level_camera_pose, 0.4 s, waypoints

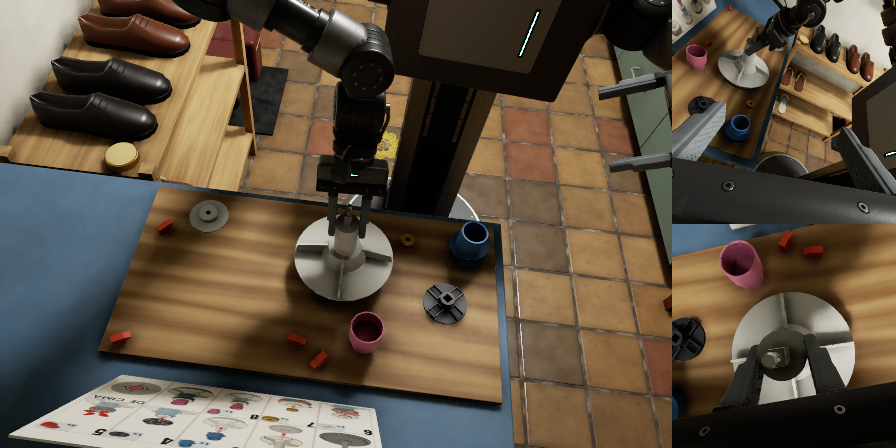R 54 763 491, -4 87 -50, -100 0 7, 40. L 428 561 546, -86 49 14, 4 -22 97, 110. Base. Camera 1743, 4 84 55, 100 -5 0
R513691373496587450400500507040 L607640386414549514504478597110 B500500500

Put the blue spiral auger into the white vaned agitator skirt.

R513691373496587450400500507056
